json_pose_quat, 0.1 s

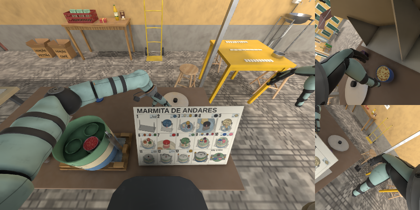R 393 -413 337, 0 0 -100, 99 17 0, 81, tips 13 -10 103, 18 89 104, 3 90 105. L 497 -17 104, 0 -1 -100, 28 96 -1, 68, tips 12 1 105, 18 -79 106, 3 -79 105. Base. Head 0 43. Camera 144 -1 576, 63 0 -77, 0 -100 0
{"right": {"position": [0.393, -0.413, 0.337], "rotation": [0.002, -0.646, -0.763, 0.001], "gripper": 0.081, "thumb": [0.013, -0.010, 0.103], "index": [0.018, 0.089, 0.104], "middle": [0.003, 0.090, 0.105]}, "left": {"position": [0.497, -0.017, 0.104], "rotation": [0.001, -0.142, -0.990, 0.003], "gripper": 0.068, "thumb": [0.012, 0.001, 0.105], "index": [0.018, -0.079, 0.106], "middle": [0.003, -0.079, 0.105]}, "base": [0.000, 0.000, 0.000], "head": [0.000, 0.750]}

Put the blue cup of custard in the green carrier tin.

{"left": {"position": [0.495, -0.014, 0.076], "rotation": [0.002, -0.172, -0.985, 0.002], "thumb": [0.012, 0.000, 0.105], "index": [0.018, -0.080, 0.106], "middle": [0.003, -0.080, 0.105]}}
